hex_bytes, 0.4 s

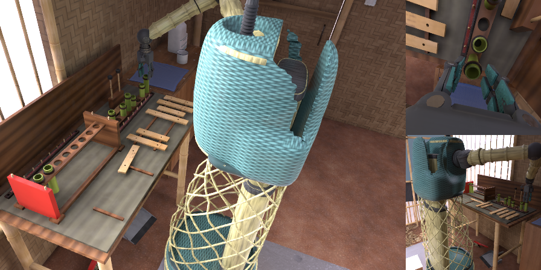R -246 935 1648, 0 100 1, -94 0 33, 47. Base. Camera 1084, 6 64 77, 99 -10 0

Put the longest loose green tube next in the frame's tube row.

7FF7FA7FC800800800C77800800800
